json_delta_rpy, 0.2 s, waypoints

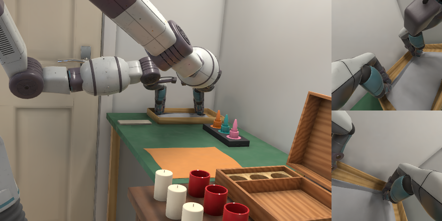R 961 60 833, 25 10 -96, 70 67 25, 0, tips 20 45 155, 30 62 155, 6 63 154. L 806 152 835, 25 8 -96, -79 -56 -26, 0, tips 21 -40 152, 29 -57 153, 6 -56 152. Base. Camera -432 -942 1198, 74 64 -22, 66 -74 8

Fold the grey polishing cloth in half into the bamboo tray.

{"right": {"position": {"x": 0.8, "y": -0.4, "z": 0.6}, "rotation": {"roll": 0.0, "pitch": -0.1, "yaw": 0.0}, "thumb": {"thumb_x": 2.6, "thumb_y": 17.7, "thumb_z": -5.3}, "index": {"index_x": -0.8, "index_y": -10.0, "index_z": -4.0}, "middle": {"middle_x": 0.3, "middle_y": -3.2, "middle_z": -1.3}}, "left": {"position": {"x": -0.1, "y": -0.1, "z": 0.7}, "thumb": {"thumb_x": 1.7, "thumb_y": -5.6, "thumb_z": -1.5}, "index": {"index_x": 0.6, "index_y": 3.4, "index_z": -1.4}, "middle": {"middle_x": 0.0, "middle_y": -0.3, "middle_z": 0.1}}, "base": {"forward": -0.1, "left": 0.0, "turn_left": 0.0}}
